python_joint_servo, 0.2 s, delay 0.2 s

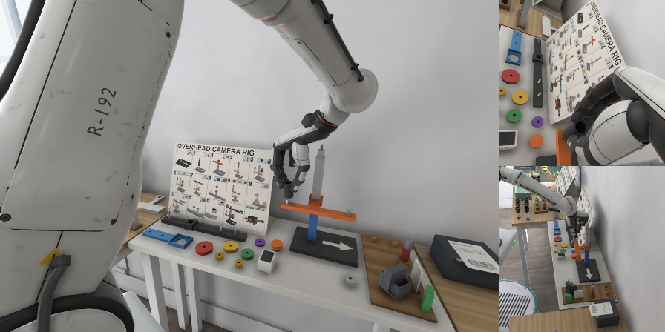R joints 5 18 97 20 78 -124, 605 87 231, 2 1 -100, 20 98 1, 18, tips 22 47 176, 34 87 178, 9 86 177, -14 61 80, -31 59 72. Torso joints 472. Camera 74 -211 481, 72 62 -31, 65 -76 1
arm.servo_j([0.094, 0.309, 1.693, 0.342, 1.358, -2.161])
arm.gripper.move(0.018)
arm.move_thumb(0.022, 0.047, 0.176)
arm.move_index(0.034, 0.087, 0.178)
arm.move_middle(0.009, 0.086, 0.177)
arm.move_ring(-0.014, 0.061, 0.080)
arm.move_little(-0.031, 0.059, 0.072)
torso.move(0.472)

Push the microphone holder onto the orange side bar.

arm.servo_j([0.112, 0.354, 1.652, 0.339, 1.422, -2.178])
arm.gripper.move(0.003)
arm.move_thumb(0.024, 0.074, 0.166)
arm.move_index(0.031, 0.071, 0.172)
arm.move_middle(0.008, 0.073, 0.171)
arm.move_ring(-0.014, 0.060, 0.080)
arm.move_little(-0.030, 0.059, 0.072)
